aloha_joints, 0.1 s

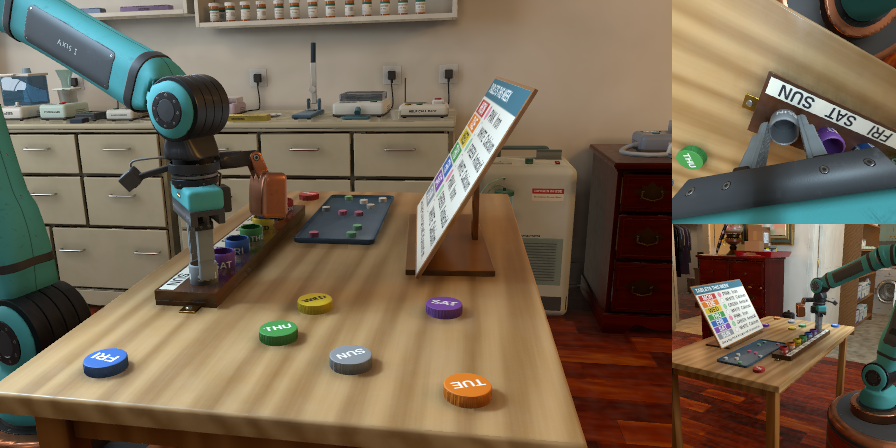R joints 33 -18 133 0 65 -53, 378 -208 804, 0 0 -100, -34 94 0, 38. Camera 489 -1068 1091, 9 96 -26, 99 -10 -3
[0.581, -0.308, 2.317, -0.002, 1.134, -0.932, 0.34]

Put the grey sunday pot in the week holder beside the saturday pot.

[0.580, -0.302, 2.324, -0.002, 1.121, -0.931, 0.01]
